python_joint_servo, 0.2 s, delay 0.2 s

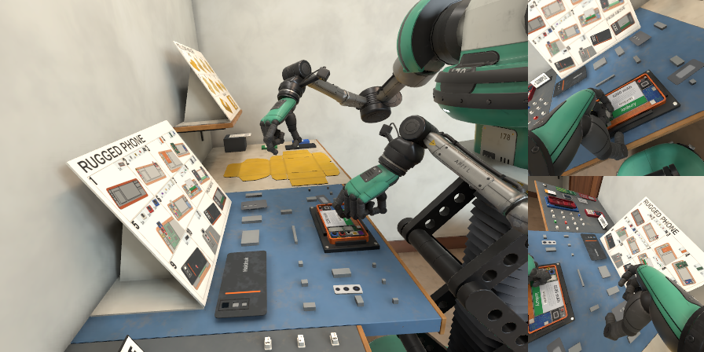R joints 14 54 -6 125 74 -78 -3, 407 -201 169, -10 12 -99, 74 67 0, 36, tips 15 12 112, 15 82 113, 7 43 74, -10 40 67, -21 39 59. L joints 4 11 -67 126 -25 -95 67, 252 -76 31, -5 -15 -99, -100 -5 5, 25, tips 16 -19 108, 16 -75 108, 7 -43 74, -10 -40 66, -22 -40 59. Torso joints 285. Base. Camera 446 508 349, 3 -95 -32, -100 0 -8
right.servo_j([0.247, 0.938, -0.096, 2.186, 1.299, -1.358, -0.060])
right.gripper.move(0.036)
right.move_thumb(0.015, 0.012, 0.112)
right.move_index(0.015, 0.082, 0.113)
right.move_middle(0.007, 0.043, 0.074)
right.move_ring(-0.010, 0.040, 0.067)
right.move_little(-0.021, 0.039, 0.059)
left.servo_j([0.078, 0.194, -1.167, 2.194, -0.442, -1.666, 1.162])
left.gripper.move(0.025)
left.move_thumb(0.016, -0.019, 0.108)
left.move_index(0.016, -0.075, 0.108)
left.move_middle(0.007, -0.043, 0.074)
left.move_ring(-0.010, -0.040, 0.066)
left.move_little(-0.022, -0.040, 0.059)
torso.move(0.285)
base.move(0.000, 0.000, 0.000)

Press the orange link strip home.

right.servo_j([0.246, 0.937, -0.099, 2.184, 1.297, -1.356, -0.062])
right.move_index(0.014, 0.082, 0.113)
right.move_ring(-0.011, 0.040, 0.066)
right.move_little(-0.021, 0.039, 0.060)
left.servo_j([0.091, 0.011, -1.202, 2.054, -0.487, -1.824, 1.080])
left.gripper.move(0.036)
left.move_thumb(0.014, -0.012, 0.112)
left.move_index(0.015, -0.082, 0.112)
left.move_middle(0.006, -0.043, 0.074)
